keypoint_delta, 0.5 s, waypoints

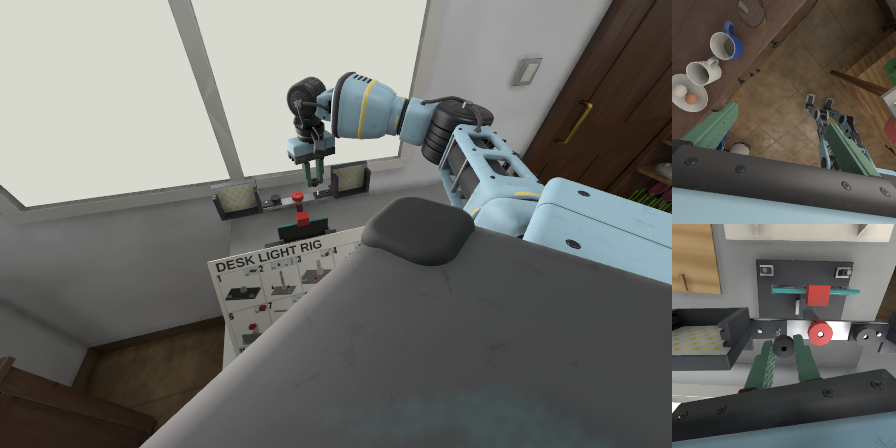R -60 363 565, 1 100 0, -85 1 -53, 24. L -559 225 -229, 0 100 0, 66 0 75, 110. Base. Head -49 43. Camera 1440, 0 68 73, 100 0 0

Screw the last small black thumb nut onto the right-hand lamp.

R508508500479500487521500513 L499501501 B500500500 E504499
